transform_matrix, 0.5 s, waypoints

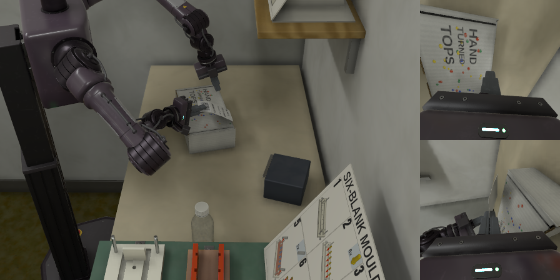R 467 -86 166, 90 36 -24, -23 -9 -97, 0. L 571 46 151, 26 -3 -97, 96 -11 26, 0. Base. Camera 48 -1420 1174, 24 73 -64, 94 -33 -2
right matrix: 0.375 -0.226 0.899 0.467 -0.927 -0.093 0.363 -0.086 0.002 -0.970 -0.245 0.166; gripper: 0.000
left matrix: 0.113 0.960 0.256 0.571 0.994 -0.109 -0.031 0.046 -0.002 0.258 -0.966 0.151; gripper: 0.000
base: 0.000 0.000 0.000

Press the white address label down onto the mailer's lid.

right matrix: 0.462 -0.217 0.860 0.442 -0.887 -0.114 0.448 -0.022 0.001 -0.970 -0.245 0.166
left matrix: 0.113 0.960 0.257 0.571 0.994 -0.109 -0.031 0.046 -0.002 0.259 -0.966 0.151
